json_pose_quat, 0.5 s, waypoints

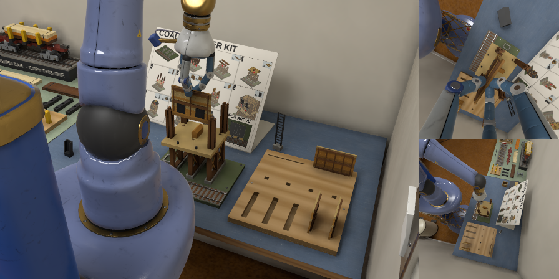R 415 39 259, -7 5 -100, 100 0 -7, 5, tips 0 -15 147, 7 5 146, -6 5 146. Base. Camera -407 -372 733, 76 33 -56, 41 -91 1
{"arm": {"position": [0.415, 0.039, 0.259], "rotation": [0.043, -0.706, -0.707, 0.005], "gripper": 0.005, "thumb": [0.000, -0.015, 0.147], "index": [0.007, 0.005, 0.146], "middle": [-0.006, 0.005, 0.146]}, "base": [0.000, 0.000, 0.000]}

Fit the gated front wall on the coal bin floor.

{"arm": {"position": [0.414, 0.042, 0.226], "rotation": [0.035, -0.704, -0.709, 0.007], "gripper": 0.000, "thumb": [0.000, -0.008, 0.144], "index": [0.000, 0.001, 0.142], "middle": [0.001, 0.000, 0.142]}}
